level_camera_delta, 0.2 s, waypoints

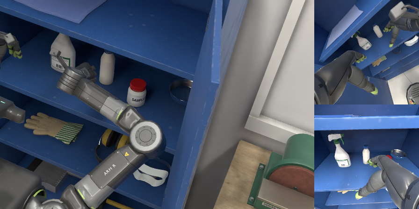R -152 986 1256, -40 77 50, 66 -13 74, 96, tips 15 -12 123, 21 106 124, 4 106 125, -13 107 122, -28 104 102. L -351 892 1170, 0 100 0, -38 0 -92, 96, tips 15 12 123, 21 -106 124, 4 -106 125, -13 -107 122, -28 -104 102. Camera 1174, 9 64 76, 99 -15 0

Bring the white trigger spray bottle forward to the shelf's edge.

R491526548515503513500t500500500i500500500 L500500500
